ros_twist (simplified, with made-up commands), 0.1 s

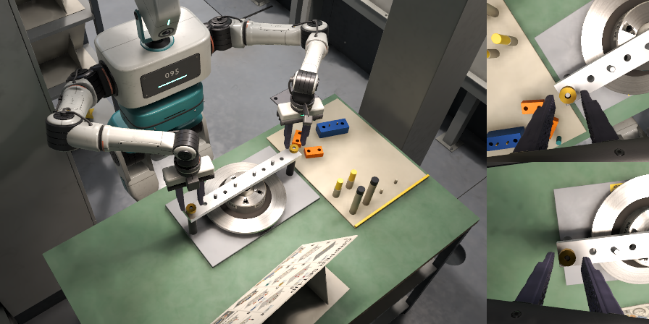R 492 -144 176, 0 0 -100, 22 98 0, 44. L 474 245 177, 0 0 -100, -34 -94 0, 42. Base. Camera 1218 -507 1414, -49 37 -79, 56 83 3

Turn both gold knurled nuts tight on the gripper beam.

right_twist: {linear: {x: 0.001, y: -0.005, z: -0.036}, angular: {x: 0.00, y: 0.00, z: 0.00}}
right_gripper: {position: 0.044}
left_twist: {linear: {x: 0.000, y: -0.005, z: -0.041}, angular: {x: 0.00, y: 0.00, z: 0.00}}
left_gripper: {position: 0.042}
cmd_vel: {linear: {x: 0.000, y: 0.000}, angular: {z: 0.00}}
